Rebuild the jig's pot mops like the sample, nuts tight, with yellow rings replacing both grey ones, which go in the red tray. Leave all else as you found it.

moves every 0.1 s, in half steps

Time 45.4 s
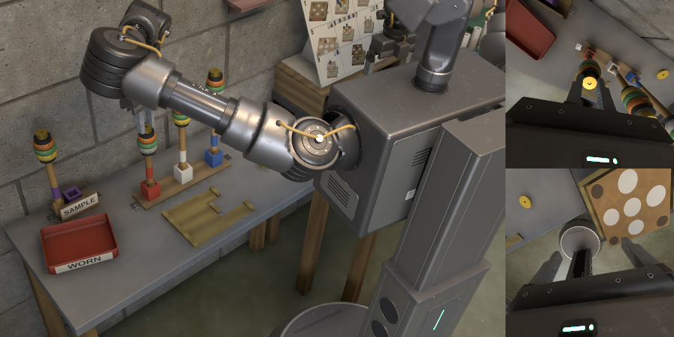C543 R599703567500600500588500548110e651599578 L446720524500600500547500588024e445636465

L500500500500378500500e503492501
L500500500500378500500
L500500500500378500500e500500500
L500500500500380500500
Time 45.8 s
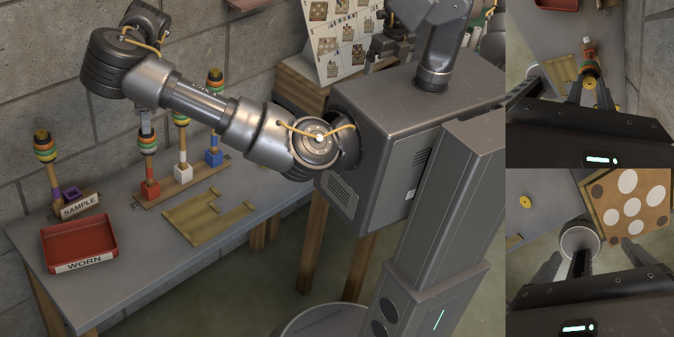C543 R599703567500600500588500548110e651599578 L446720524500600500466500594024e445636465

L500500500500378500500e503492501
L502500499500378500500
L502500499500380500500e500498500
L500500500500378500500
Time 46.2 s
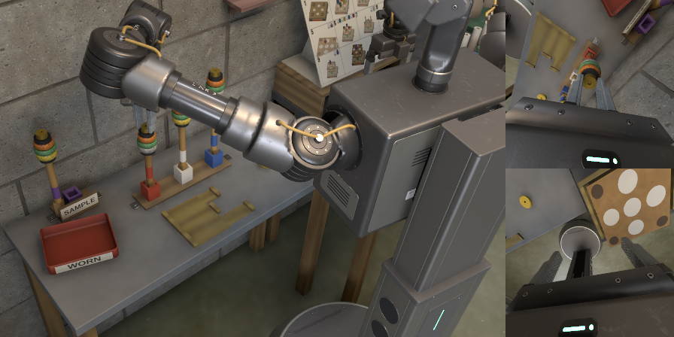C543 R599703567500600500588500548110e651599578 L446720524499600500407499537024e445636465

L500500500502378499500e503494501
L500500500502378499500
L502500499500380500500e500500500
L500500500499380498500
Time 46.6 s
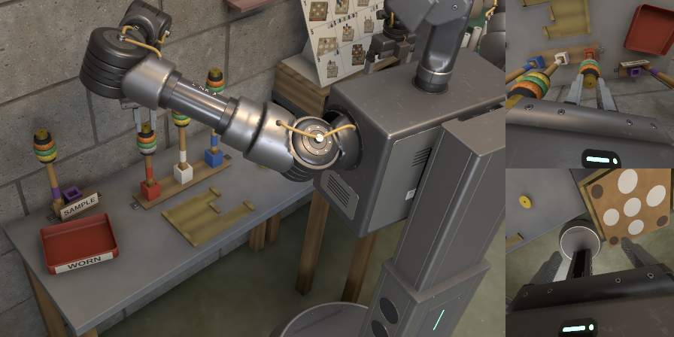C543 R599703567500600500588500548110e651599578 L446720524499600500410499456024e445636465

L500500500502386499515e497506499
L500500500502424499500
hold
hold
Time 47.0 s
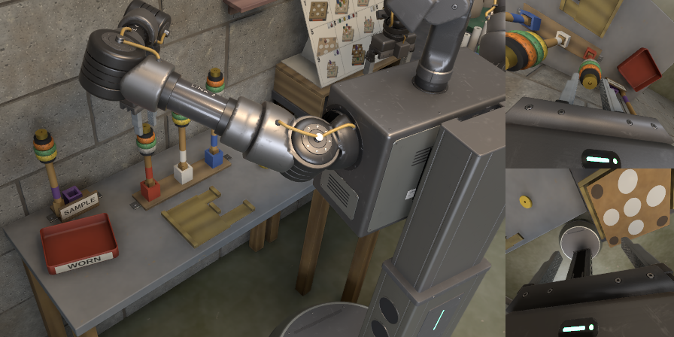C543 R599703567500600500588500548110e651599578 L446720524500600500446500416039e445637465

L500500500500500500500
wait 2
L500500500500546500500
L500500500500594500500
L500500500500620500500e505488502
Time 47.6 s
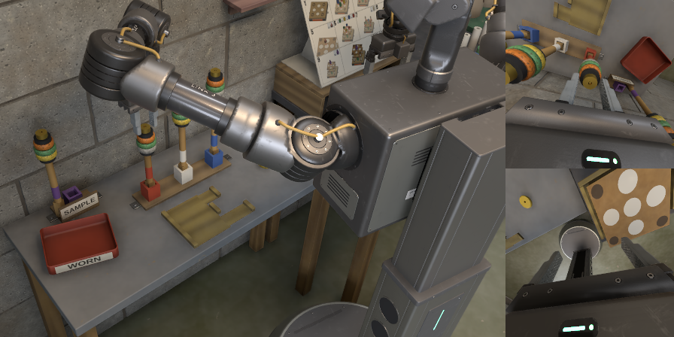C543 R599703567500600500588500548110e651599578 L446720524500600500424500435039e445637465

L500500500498622501500
L500498500498622501500
L502498499500620500500e505486502
L500500500500622500500
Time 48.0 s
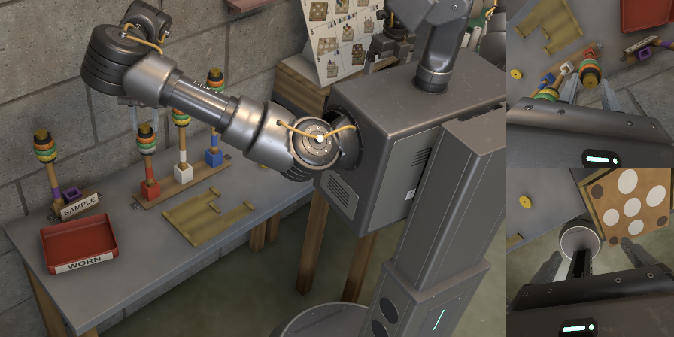C543 R599703567500600500588500548110e651599578 L446720524500600500401500513039e446634465

L499500498500622500500
L500500500500620500500e505488502
L500500500500622500500
L500500500500620500500
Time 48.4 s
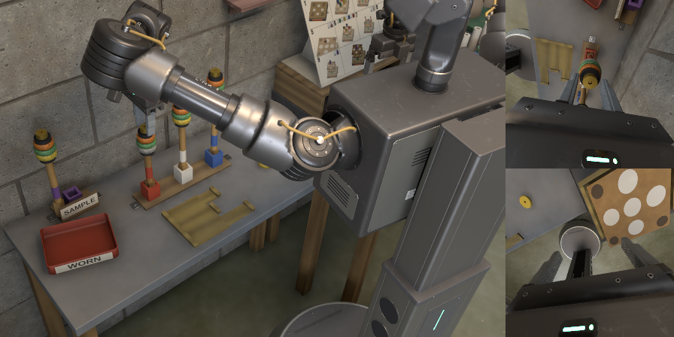C543 R599703567500600500588500548110e651599578 L446720524500600500444500583039e447632466

L502500499498620501500e500502500
L500498500500620500500
L500500500500622500500
L499500498500620500500e499500498
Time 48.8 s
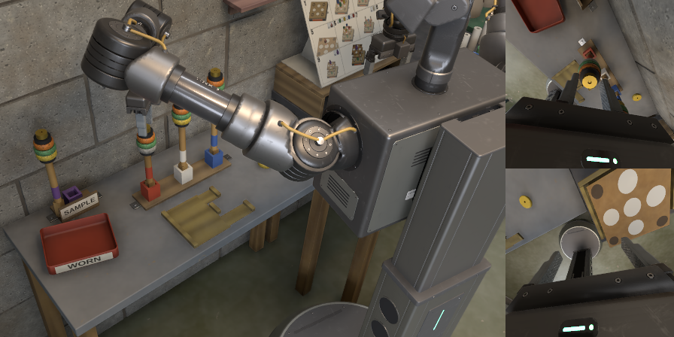C543 R599703567500600500588500548110e652599578 L446720524500600500523500597039e447632466

L500500500500622500500
L500500500500620500500
L500500500500622500500
L500498500500620500500e497504499
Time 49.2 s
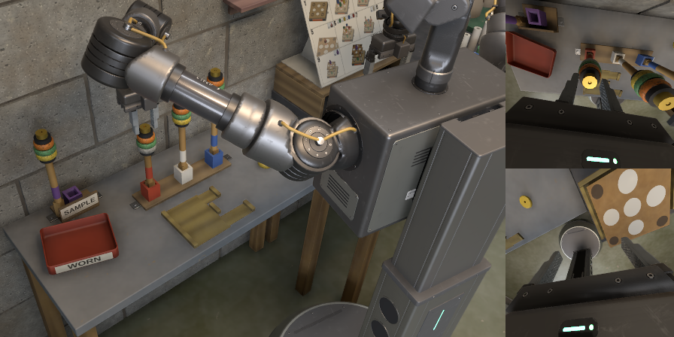C543 R599703567500600500588500548110e652599578 L446720524500600500588500547039e447631466

L500498500500620500500
L500500500500620500500
L500502500500620500500
L500500500500622500500e499504498
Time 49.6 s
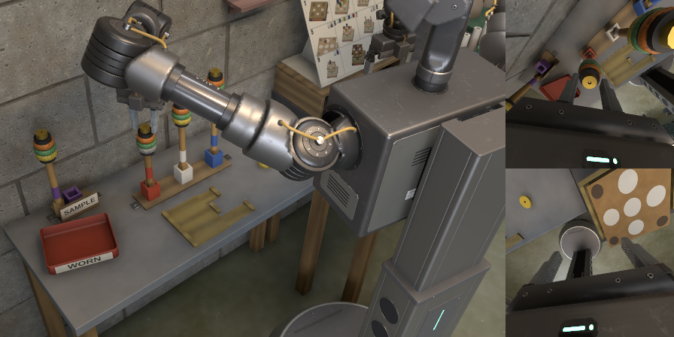C543 R599703567500600500588500548110e651599578 L446720524500600500594500467039e447631466

L500498500500622500500
L499500498500620500500
L500500500500620500500
L502500499500620500500e498502501
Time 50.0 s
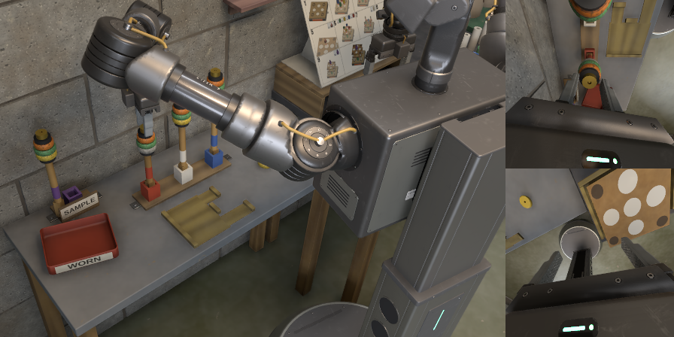C543 R599703567500600500588500548110e652599578 L445720524500600500539500408039e447631466

L500498500500614500500
L499500498500576500500
L500500500
hold
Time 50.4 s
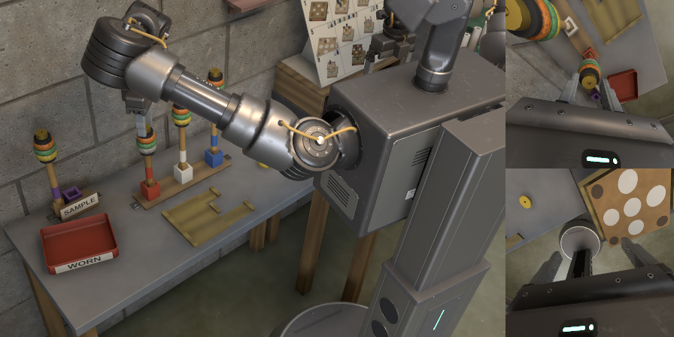C543 R599703567500600500588500548110e651599578 L445720524500600500485500401039e447631466

L500498500500500500461
L500500500
L500500500
hold
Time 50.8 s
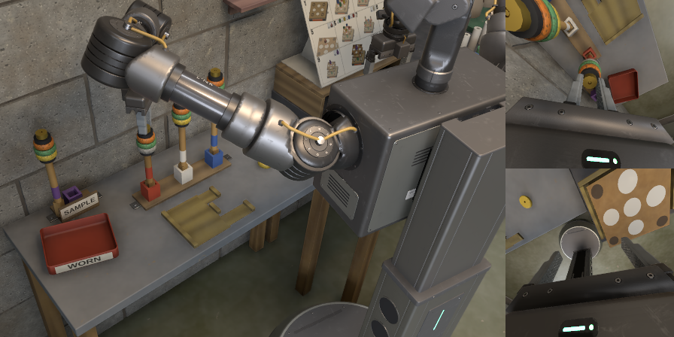C543 R599703567500600500588500548110e651599578 L446720524500600500485500401024e447631466

L500500500500492500500
L500500500500452500500
L500500500500410500500
L500500500500386500500
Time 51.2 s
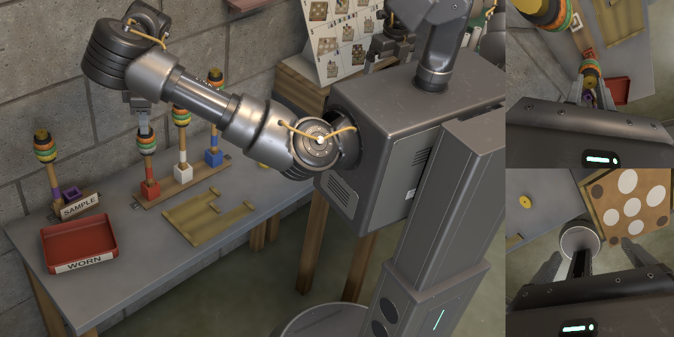C543 R599703567500600500588500548110e651599578 L446720524500600500515500401024e447632466

L500500500500380500500
L500500500500380500500e497508499
L500500500500378500500
L500500500501378502500
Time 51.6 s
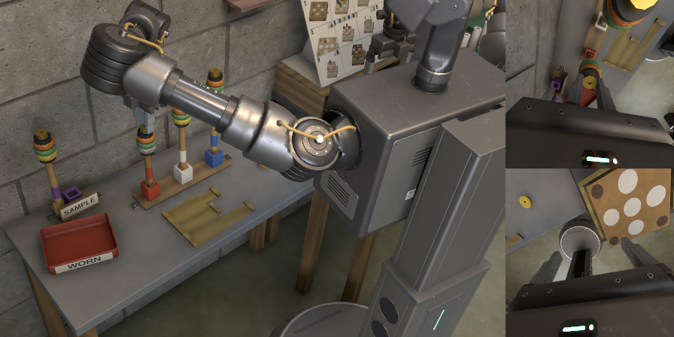C543 R599703567500600500588500548110e651599578 L446720524500600500583500444024e446634465

L500500500501378502500
L500500500500378500500
L500500500500378500500e499500498
L500500500501380502500e504488500
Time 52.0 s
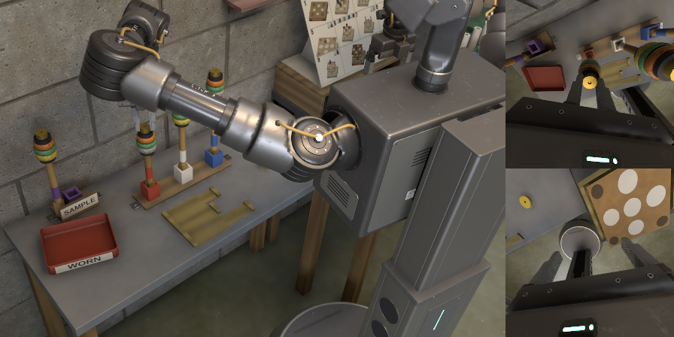C543 R599703567500600500588500548110e652599578 L445720524501600500597500525024e445637465

L502500499501380502500
L500502500501378502500
L499502498500378500500e500498500
L499502498500378500500e504486500
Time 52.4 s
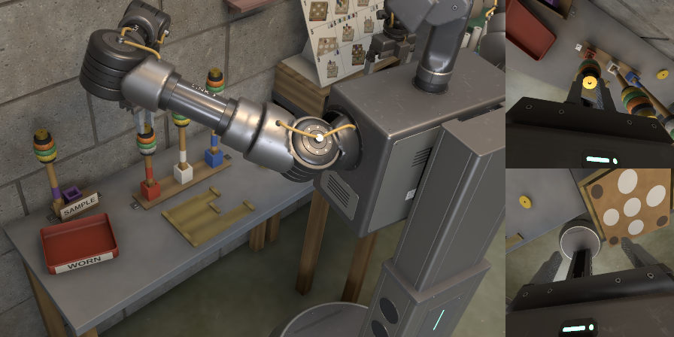C543 R599703567500600500588500548110e652599578 L446720524500600500547500588024e445636465

L500502500500378500500
L500502500500380500500
L500502500500380500500e499504503
L499502498500378500500e503492501
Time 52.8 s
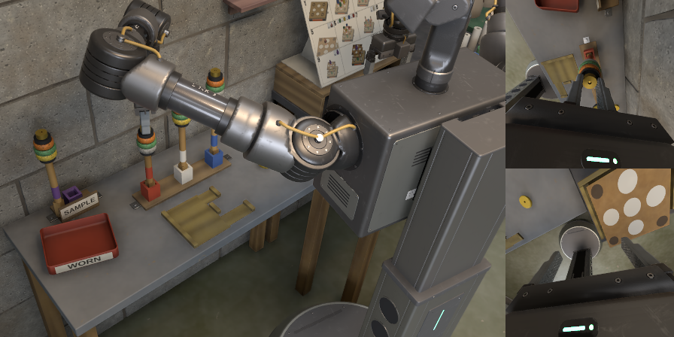C543 R599703567500600500588500548110e651599578 L446720524500600500465500594024e445636465

L500502500500380500500
L500502500500378500500
L500502500500378500500e498506501
L500502500502378499500e503494501
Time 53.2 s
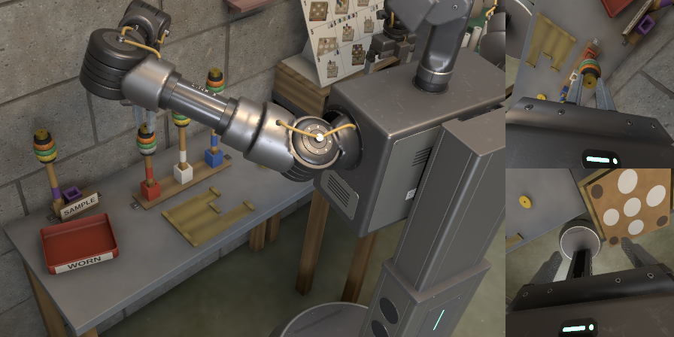C543 R599703567500600500588500548110e651599578 L446720524500600500407500536024e445636465

L500502500500380500500
L500502500500380500500e498506501
L498502501500380500500
L498502501500380500500e498502496
